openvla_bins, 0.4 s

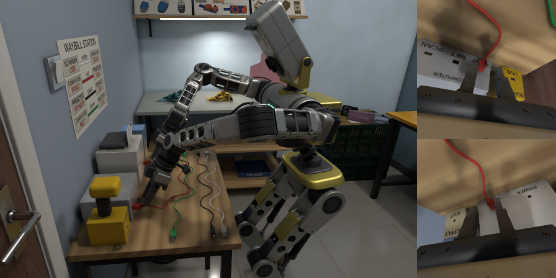R -228 67 1159, -50 78 38, -11 38 -92, 32. L -199 190 874, -48 85 21, 28 37 -88, 32. Base. Camera 584, 0 -92 -39

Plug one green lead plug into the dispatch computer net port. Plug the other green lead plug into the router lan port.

153 114 136 128 180 149 74 150 121 120 128 81 109 74 128 128 128
